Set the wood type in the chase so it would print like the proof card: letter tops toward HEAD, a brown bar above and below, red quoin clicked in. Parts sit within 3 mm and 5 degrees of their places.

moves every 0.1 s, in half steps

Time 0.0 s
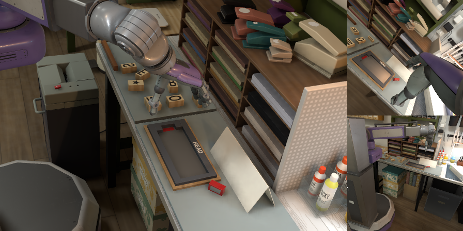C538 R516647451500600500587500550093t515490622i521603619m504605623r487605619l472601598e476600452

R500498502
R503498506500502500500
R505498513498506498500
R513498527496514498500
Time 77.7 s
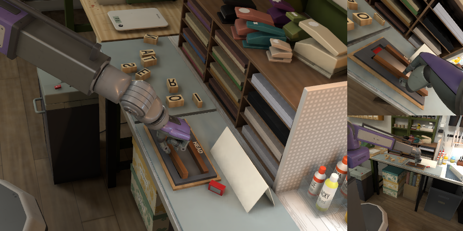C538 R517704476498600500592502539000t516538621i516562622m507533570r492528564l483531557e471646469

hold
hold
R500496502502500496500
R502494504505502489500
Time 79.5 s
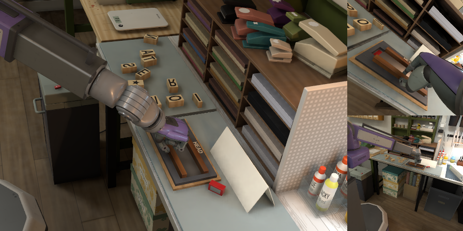C538 R517704477501600507593496537000t515538621i516562622m507533570r492528564l483531557e469647468

R498498502496504498500
hold
hold
R500500500t501510497i501493499
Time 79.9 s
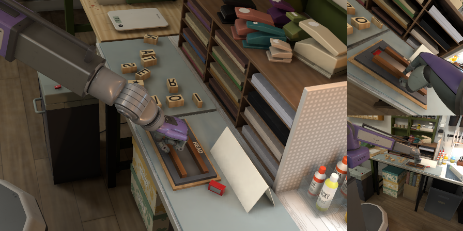C538 R517704477502600505594496535000t515538621i516562622m507533570r492528564l483531557e468647469

R500502500t500503499i500498500r500500499
R498502500t500499500i500501500r500500499
Rr499500500
Rt500499500i500501500r499500500
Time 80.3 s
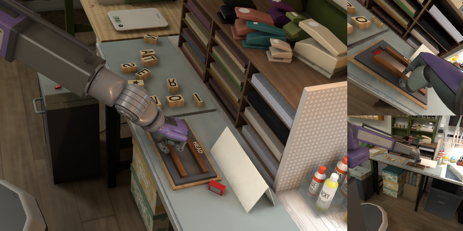C538 R517705477502600505594496535000t515537621i516564622m507533570r492528564l483531557e468648469

R500496500i500501500r500500499
R500484500t500497499i499503500r500500499
R497472506t500491500i499506501m500500504r500500503l500500503
R489468527500502500500t500488500i499509500m500501506r500499505l500500505
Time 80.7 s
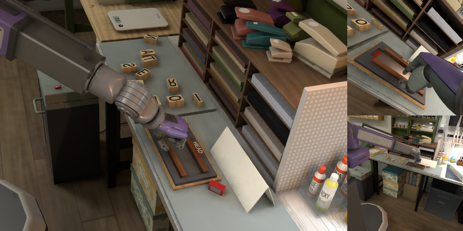C538 R516702477502600505593496535001t515534621i515567623m507533571r492528565l483531557e468645469

R480470553500504500500t500486501i500510500m500502511r499502508l500501510
R472480575498506500500t500487501i500511500m500501505r499501506l500501506
R466490592498506500500t500487501i500511500m500500507
R464496598498506500500t500490500i500509499m499501506r500501503l500500502
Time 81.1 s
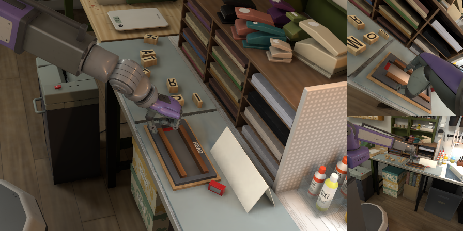C538 R511697493502600504595497532024t515517622i515579623m507534580r492529573l482532565e461641484

R464498598498508500500i500505500r500501503l500501503
R463498601500508502500r500501503
R463498601500506502500m500501502r500501502l500501502
R464500598498506500500r500501502l500501502
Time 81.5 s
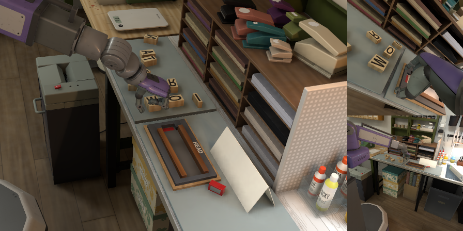C538 R503697515501600502596498526033t515512622i515584623m506535585r492531577l482532568e453640504

R464500598498508500500l500500503
R464498598500508500500m500501501
R464498598500506502500l500500501
R464500598500506502500l500500501
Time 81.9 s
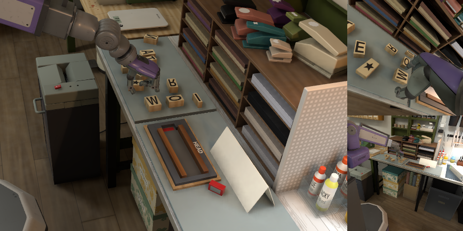C538 R495697537501600501598499521034t515511622i515584623m506536587r492531578l482532570e445639524

R466502594500508502500
R470504580500506500500
R478504561500504500500
R486502536
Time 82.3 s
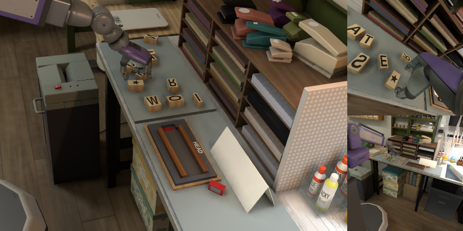C538 R489698554501600500599499516034t515511622i515584623m506536587r492531578l482532570e439639539

R494502515
hold
hold
hold
hold
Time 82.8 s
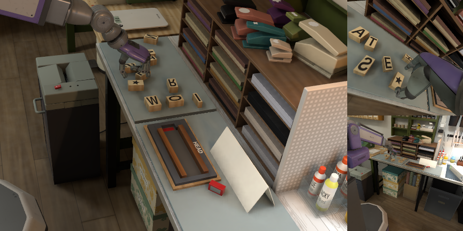C538 R489699556501600500599499516034t515511622i515584623m506536587r492531578l482532570e439640541

hold
R502498496
hold
hold
hold
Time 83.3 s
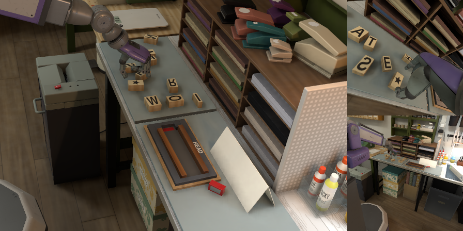C538 R489698556501600500599499516034t515511622i515584623m506536587r492531578l482532570e439640540

R498512498
R498526496500500502500
R500528496
R500526498
